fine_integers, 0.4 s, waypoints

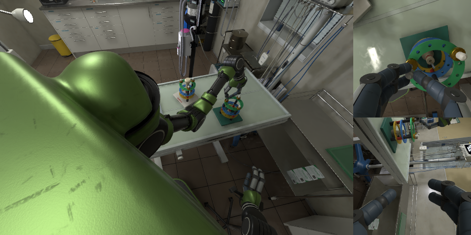R 408 -72 198, 90 40 -17, 16 7 99, 49, tips 0 -34 145, 12 33 146, -12 33 146. L 693 293 205, -4 4 -100, 73 -68 -6, 2, tips 0 10 146, 12 -9 147, -12 -10 147. Base. Head 52 57. Camera 76 56 812, 34 43 -84, 79 -62 0
40764,-7197,19756,10798,16621,14045,4930,0,-3357,14517,1152,3284,14641,-1152,3284,14641,69315,29276,20508,-28349,-12338,396,225,0,952,14552,1152,-940,14678,-1151,-1026,14655,0,0,0,9066,9873

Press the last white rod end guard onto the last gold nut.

40806,-7205,19734,10802,16624,14044,4931,0,-3383,14520,1152,3311,14642,-1151,3311,14642,69291,29432,20400,-28350,-12351,382,0,0,552,14400,1152,-612,14543,-1152,-689,14511,16,4,-3,9056,9875
